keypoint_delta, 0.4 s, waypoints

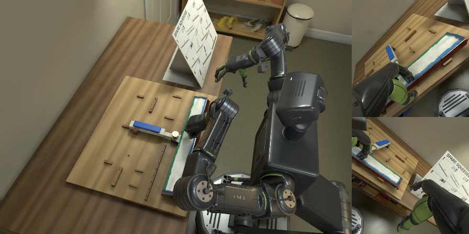R 259 813 814, -1 100 -1, -96 0 27, 96, tips 15 -12 123, 24 106 124, 6 106 125, -10 40 66, -21 39 59. L 125 885 594, 16 98 -6, 92 -17 -36, 27, tips 15 -26 124, 24 -68 125, 6 -68 125, -10 -40 66, -21 -39 60. Base. Camera 945, 3 79 61, 100 -4 0

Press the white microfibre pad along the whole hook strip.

R500500500t500500500i500499500m500500500r500500501l500500500 L500489500505499498497501501t500500500i500499501m500500501r500500500l500500500 B500500500
